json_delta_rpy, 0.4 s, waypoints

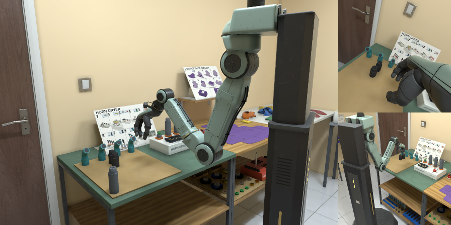R 603 -34 192, 10 19 -98, 93 -37 3, 44, tips 20 25 148, 31 88 150, 8 87 150, -13 48 80. Base. Camera -232 968 584, 54 -82 -21, -84 -55 -2

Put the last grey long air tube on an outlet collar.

{"arm": {"position": {"x": -31.0, "y": 144.2, "z": -14.8}, "rotation": {"roll": 1.8, "pitch": 0.3, "yaw": 2.3}, "thumb": {"thumb_x": 0.1, "thumb_y": -0.2, "thumb_z": 0.0}, "index": {"index_x": 0.0, "index_y": 0.1, "index_z": 0.0}, "middle": {"middle_x": 0.0, "middle_y": 0.6, "middle_z": -0.7}, "ring": {"ring_x": 0.0, "ring_y": 0.4, "ring_z": -0.4}}}
